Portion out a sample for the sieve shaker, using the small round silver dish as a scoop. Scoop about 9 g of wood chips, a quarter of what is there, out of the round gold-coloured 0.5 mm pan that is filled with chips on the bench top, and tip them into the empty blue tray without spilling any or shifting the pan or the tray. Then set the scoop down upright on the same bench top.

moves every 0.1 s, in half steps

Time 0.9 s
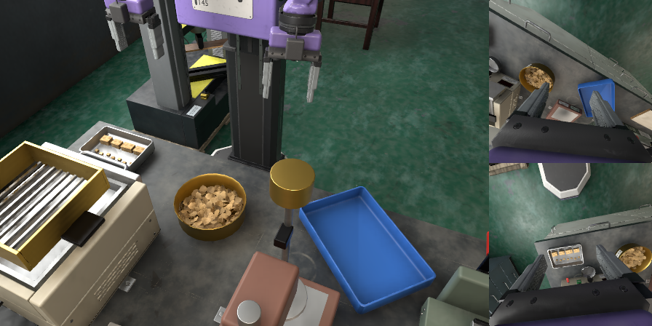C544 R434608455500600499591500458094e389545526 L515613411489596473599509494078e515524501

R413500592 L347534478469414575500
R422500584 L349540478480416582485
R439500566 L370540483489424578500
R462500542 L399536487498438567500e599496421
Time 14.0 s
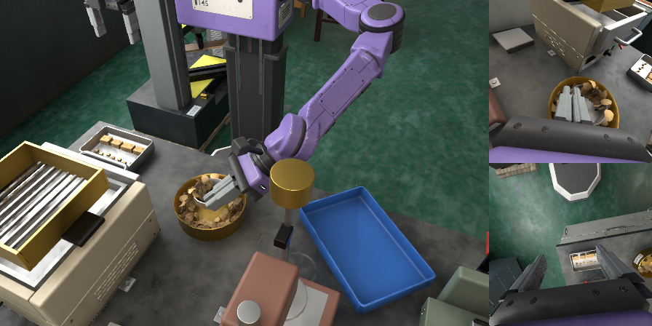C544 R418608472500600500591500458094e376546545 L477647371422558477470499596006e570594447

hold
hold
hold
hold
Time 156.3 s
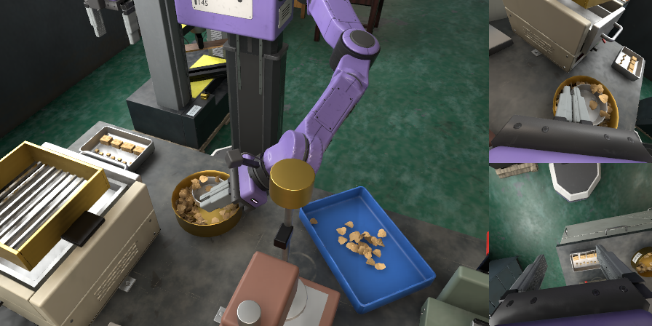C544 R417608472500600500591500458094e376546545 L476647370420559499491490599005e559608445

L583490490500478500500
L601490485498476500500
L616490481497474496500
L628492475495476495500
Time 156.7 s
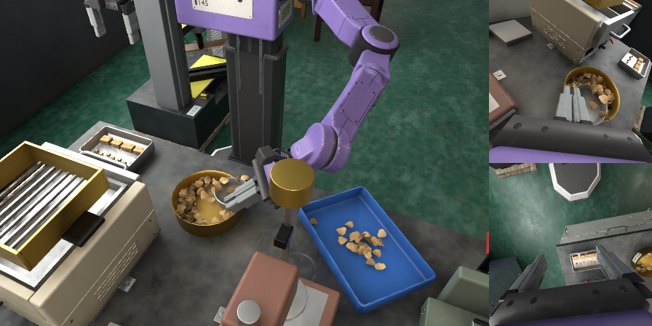C544 R418608472500600500591500458094e376546545 L490646368420559488479491597005e571607450

L639494469495476491500
L646494464492478489500
L652496461492480487500
L654496461492480485500
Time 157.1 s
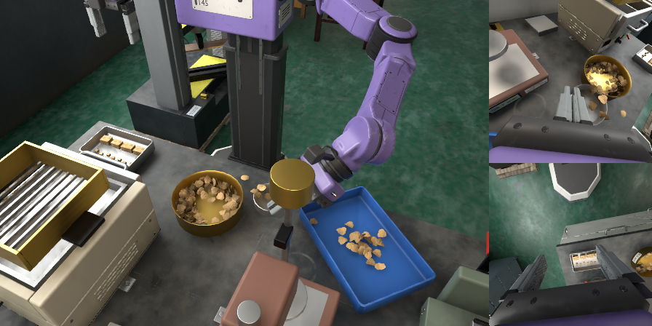C544 R418608472500600500591500458094e376546545 L512645363426563477467496594005e581604454

L656496461491482483500
L654496461491480483500
L654496459493482483500
L650496460493482481500
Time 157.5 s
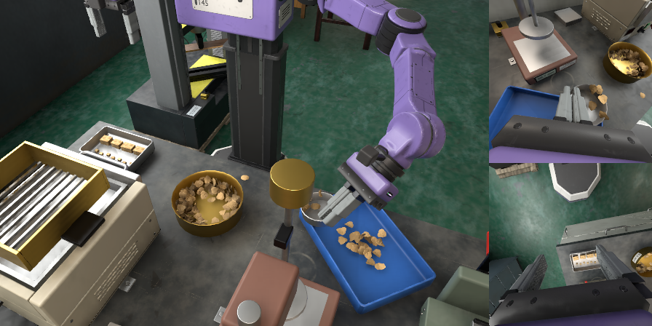C544 R418608472500600500591500458094e376546545 L536645356434567467458503591005e586601457

L636494464490484475500e507494505
L615492469485488466500e511490508
L584488477481492452500
L553484486475498439500
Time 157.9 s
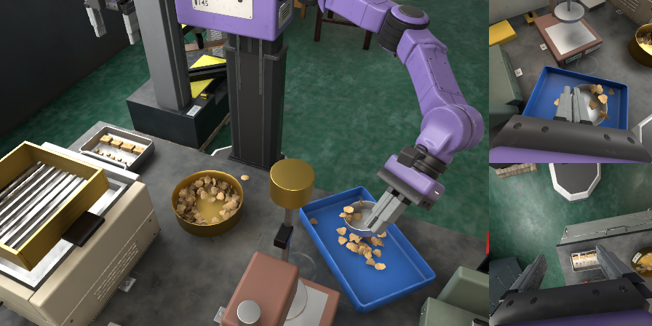C544 R418608472500600500591500458094e376546545 L555644351448574458453516587005e587599458

L523482493471504425500
L506480497468508418500
L494484501465510414500
L488488502463510414500
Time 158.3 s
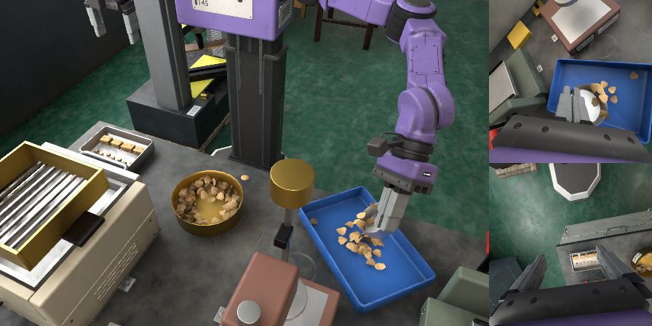C544 R418608472500600500591500458094e376546545 L558641350479581446469547583005e591596461

L486494504461512415500
L482498505461512415500
L479502505461512417500
L475504508463514416500
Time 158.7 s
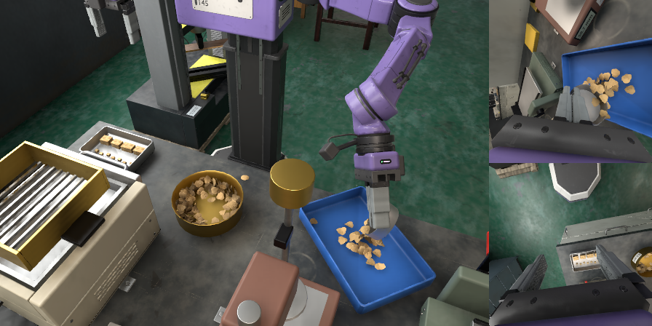C544 R418608472500600500591500458094e376546545 L556641351510571430501570572005e592595462

L473504510466514418500e482520485
L469502511468512418500
L471500510474508419500
L473494510480504420500
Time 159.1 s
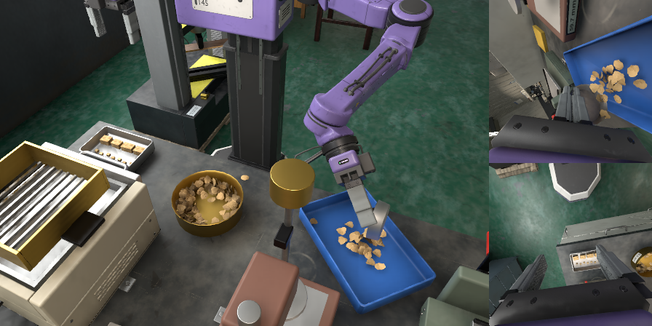C544 R418608472500600500591500458094e376546545 L552642352531549418537573557005e589598459

L477488507490494421500
L481482507498486421500
L484476504505476424500
L490472503509470426500
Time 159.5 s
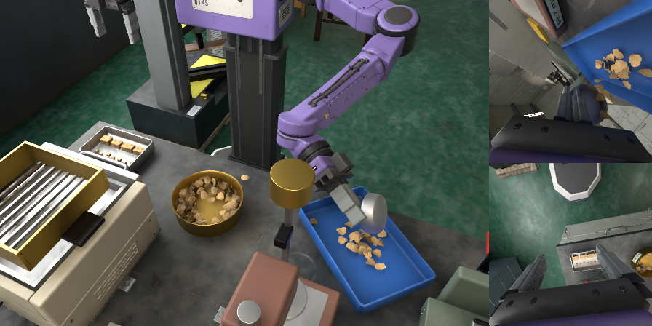C544 R418608472500600500591500458094e376546545 L549640354551528419562554557005e579599453

L492472501508466434500
L496472501508468442500
L498478500505472455500
L500484502504480469500
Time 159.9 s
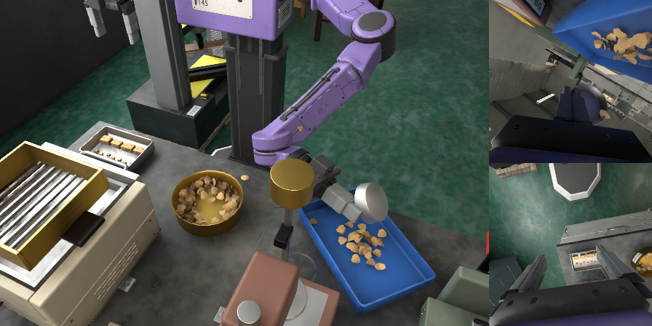C544 R417608472500600500591500458094e376546545 L548636354570511429565530570005e566598446

L500490502501488482500
hold
hold
hold
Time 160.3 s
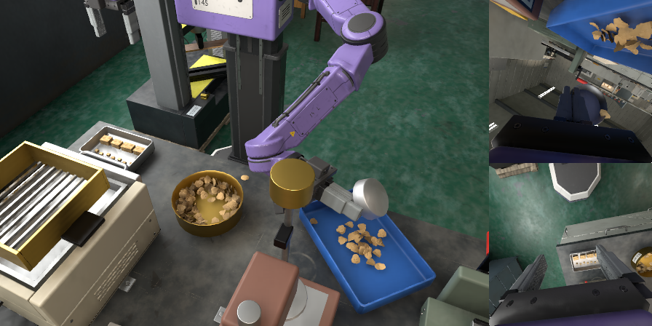C544 R418608472500600500591500458094e376546545 L548635354574506433564525573005e562598444

hold
hold
hold
L498498500499504508500e513504504
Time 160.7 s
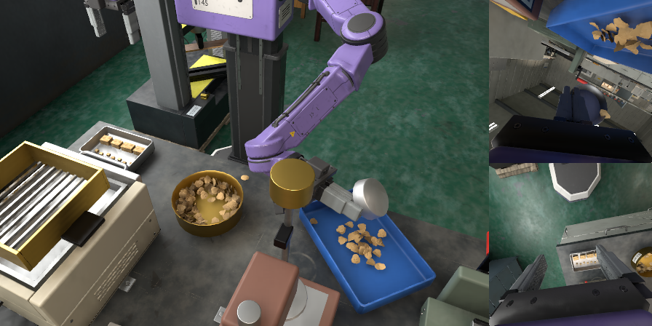C544 R418608472500600500591500458094e376546545 L548635354574506433564525573005e562598444

L496496501499508518500
L494492503498518541500
L495488505497528561500
L497484507496532580500
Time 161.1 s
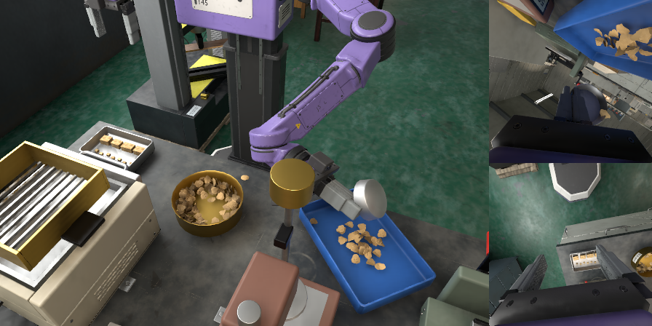C544 R417608472500600500591500458094e376546545 L547634354567517428564535568005e569597447

L499482506497530589500
L503482504508520596500
L500484500520512594500e570490546
L488488502529508585500
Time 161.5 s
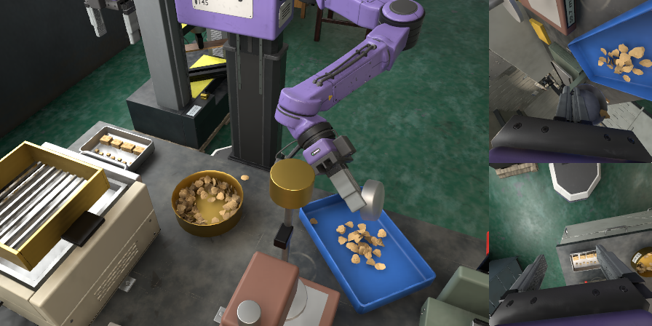C544 R418608472500600500591500458094e376546545 L547632355543546422548561563005e584595455

L466494505531508570500
L431498514523510547500
L396502523512514527500
L369506532501516508500
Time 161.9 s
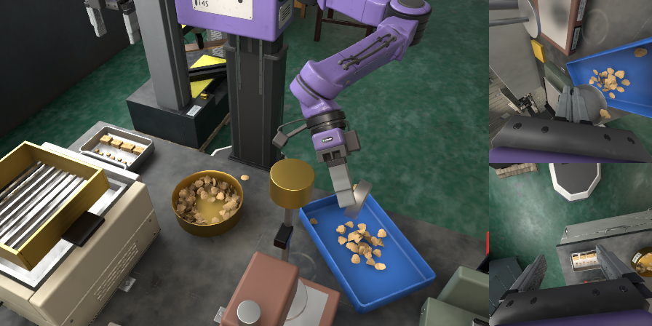C544 R418608472500600500591500458094e376546545 L540631356522566428532564569005e585594456

L352508536493516497500e448512465
L346508539489516492500
L344508539486518490500
L344508539486518490500
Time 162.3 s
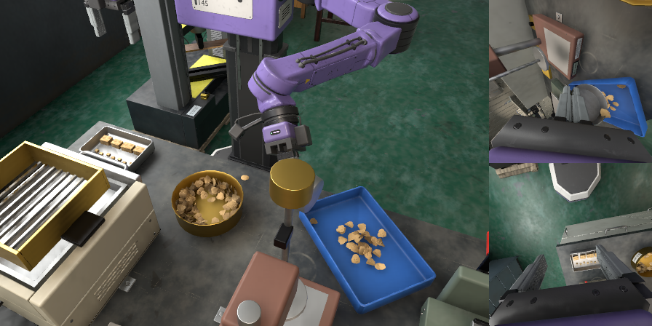C544 R418608472500600500591500458094e376546545 L517633362517563424539566564005e577596451

L346508539487518492500
L352510538487518492500e414508464
L360514537487516492500e415514470
L370520535487516494500
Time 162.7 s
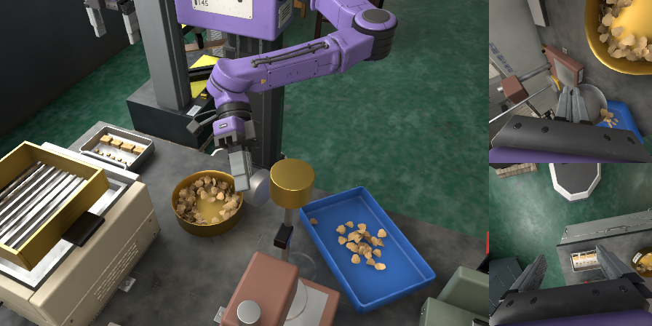C544 R418608472500600500591500458094e376546545 L493634368512556418548568555005e564597445

L377524532489514494500
L393532528489514496500
L412538521491512495500
L443546510
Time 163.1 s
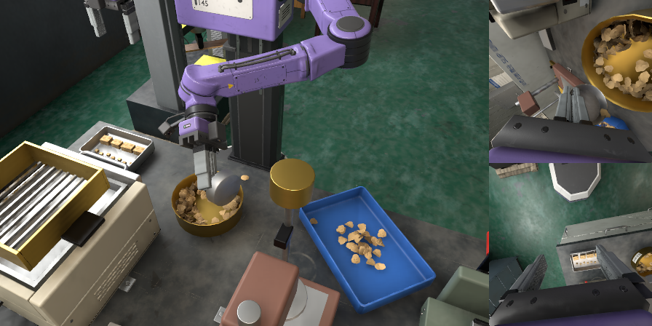C544 R417608472500600500591500458094e376546545 L476639373508551415554570547005e552599442

L472550500
L500544486
L517536477e507524505
L524520472
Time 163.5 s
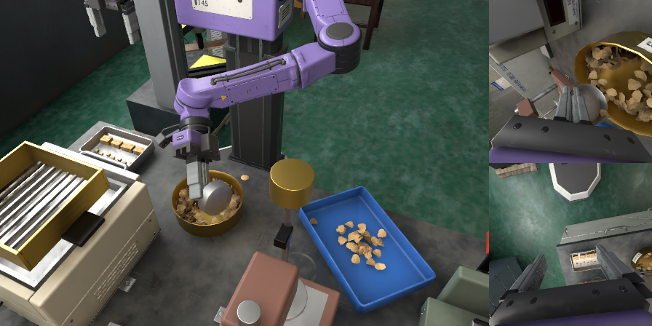C544 R418608472500600500591500458094e376546545 L473646372507550414555570545005e548602442

L524510474
L521504477
L517500479
L514500484
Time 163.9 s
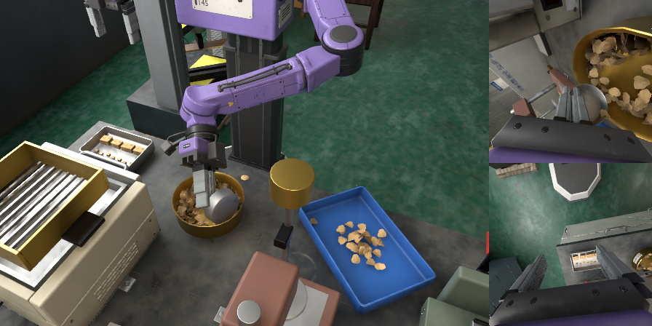C544 R418608472500600500591500458094e376546545 L476647368507550414555570545005e550604443

L509500491498500500500
L504500497
L499500504496498501500
L490498514495494505500
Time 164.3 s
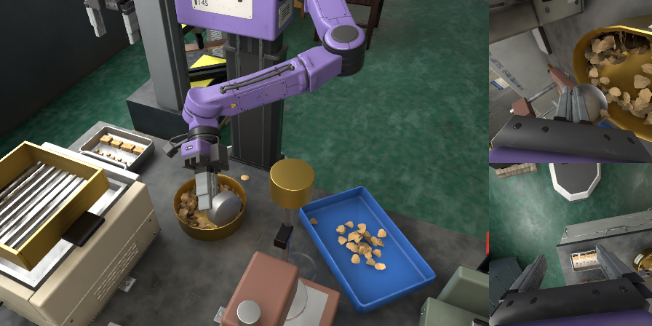C544 R418608472500600500591500458094e376546545 L477647367507550413555571545005e551604443

L481496523490488512500
L470496529485480520500
L464500530480474527500
L465504523482474529500
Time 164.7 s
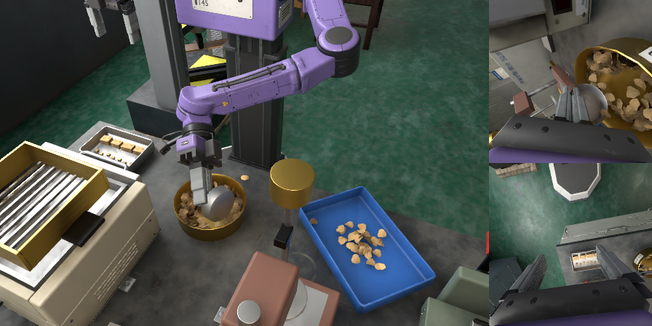C544 R418608472500600500591500458094e376546545 L475647370509545411547576544005e547605443

L472504514483478525500
L483502507490484516500
hold
L496500503
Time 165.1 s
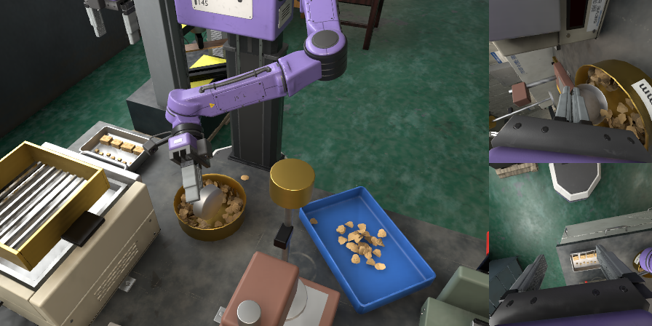C544 R417608472500600500591500458094e376546545 L470647372515540409532585542005e541606443

hold
hold
hold
L498504502496502499500
L495506507494504499500
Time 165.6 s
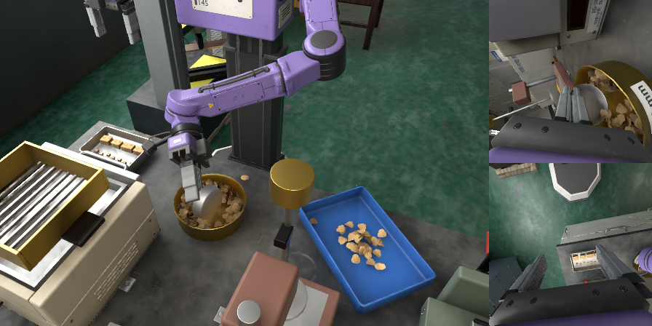C544 R418608472500600500591500458094e376546545 L470647372515539409531585542005e541606443

L490510512494504503500
L486510514494502511500e501518504
L485508518487502524500
L485502520479502533500
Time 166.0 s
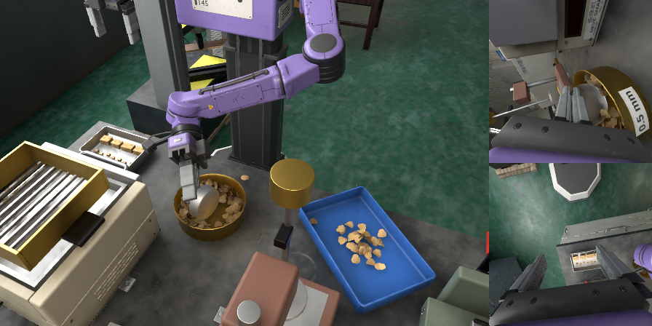C544 R417608472500600500591500458094e376546545 L468649374512536408528588538005e541608443

L489496520475502534500
L492494517476502530500
L489498510494502513500
L488502504512500498500
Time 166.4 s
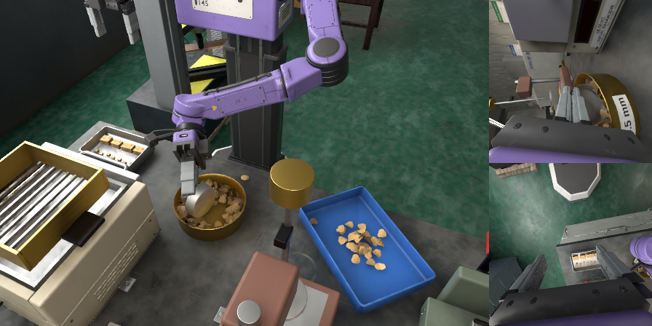C544 R418608472500600500591500458094e376546545 L467649377506528404514595528005e543611444

L488504504517500493500
L489502506510500501500
L493498509496500511500
L496496511486500516500
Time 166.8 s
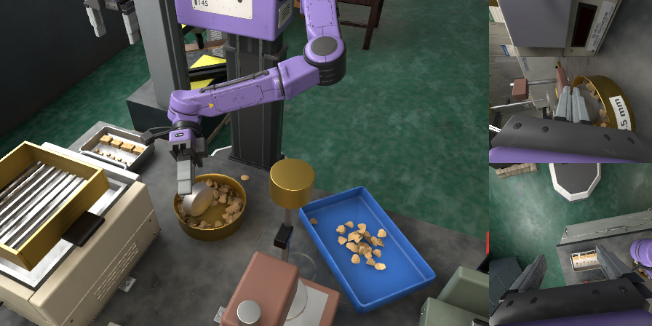C544 R417608472500600500591500458094e376546545 L465649378506532405513594532005e542610444

L495498507497500509500
L492502503512500498500e496502501
L490504501517502493500
L492502501512500500500
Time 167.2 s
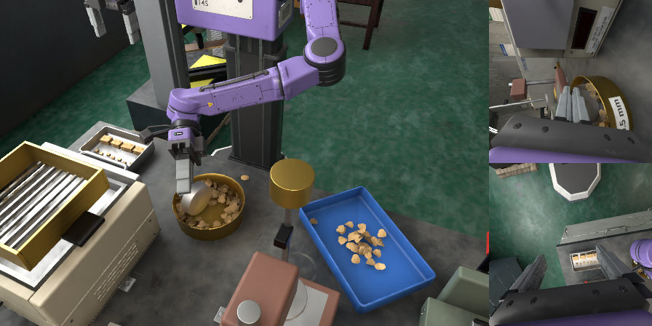C544 R418608472500600500591500458094e376546545 L464649379506535406513593535005e542611444

L499498504496500515500
L505494505486498530500
L512492500494498539500
L515494494512498541500
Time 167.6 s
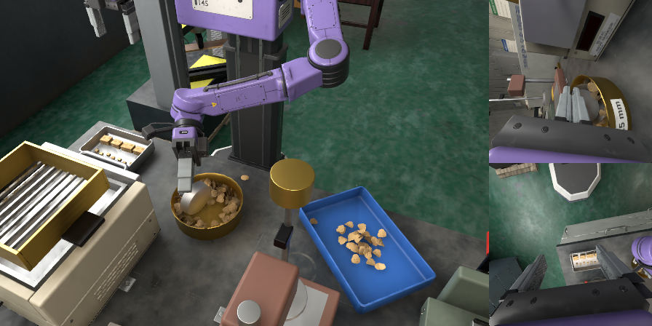C544 R418608472500600500591500458094e376546545 L465648379502532405502595532005e544612444

L518498485534502539500
L517504481550506537500
L517508479558510538500e556502510
L517508479560514538500e554506512
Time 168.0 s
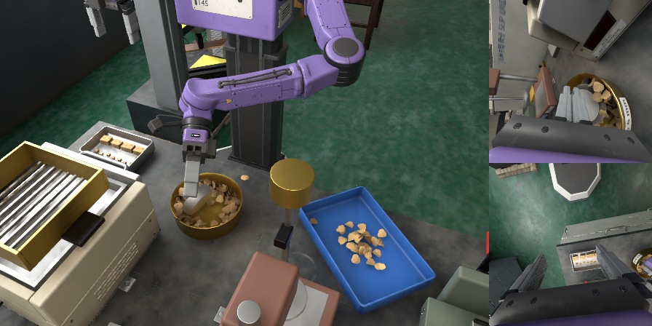C544 R417608472500600500591500458094e376546545 L467649377493551414484584552005e552612445

L517510479558516538500
L515512482558518540500
L516512484557522540500
L518508483557522542500
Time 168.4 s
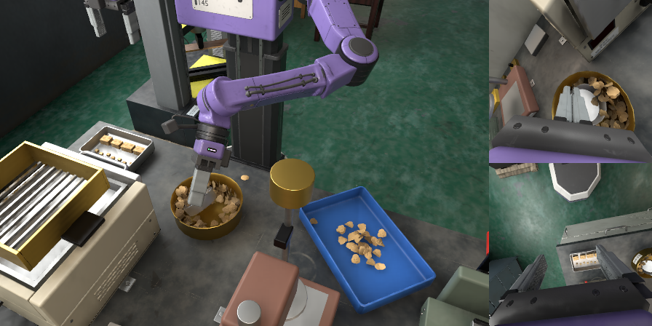C544 R418608472500600500591500458094e376546545 L470651373471574439475556579005e559613447

L520504485553522543500
L522496487551520547500
L527492488548514551500
L529486490544508554500
